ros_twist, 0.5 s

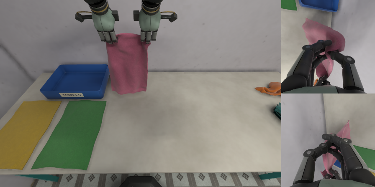R 673 -31 447, 54 1 -84, -84 -1 -54, 0, tips 0 2 140, 23 -6 141, 0 12 148, -23 0 144. L 672 132 447, 53 0 -85, 85 0 53, 1, tips 0 5 142, 23 1 142, 0 -14 147, -23 -4 144. Base. Head 0 48. Camera 135 1 664, 67 0 -75, 0 -100 0

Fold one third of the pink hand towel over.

right_twist: {linear: {x: 0.124, y: -0.064, z: -0.019}, angular: {x: -0.01, y: -0.16, z: -0.01}}
right_gripper: {position: 0.000}
right_thumb: {thumb_x: 0.000, thumb_y: 0.000, thumb_z: 0.000}
right_index: {index_x: 0.000, index_y: 0.000, index_z: 0.000}
right_middle: {middle_x: 0.000, middle_y: -0.003, middle_z: 0.001}
right_ring: {ring_x: 0.000, ring_y: 0.000, ring_z: 0.000}
left_twist: {linear: {x: 0.125, y: -0.063, z: -0.018}, angular: {x: 0.00, y: -0.16, z: 0.00}}
left_gripper: {position: 0.000}
left_thumb: {thumb_x: 0.000, thumb_y: 0.000, thumb_z: 0.000}
left_index: {index_x: 0.000, index_y: 0.000, index_z: 0.000}
left_middle: {middle_x: 0.000, middle_y: 0.000, middle_z: 0.000}
left_ring: {ring_x: 0.000, ring_y: 0.000, ring_z: 0.000}
cmd_vel: {linear: {x: 0.000, y: 0.000}, angular: {z: 0.000}}
head: {pan: 0.00, tilt: 0.00}
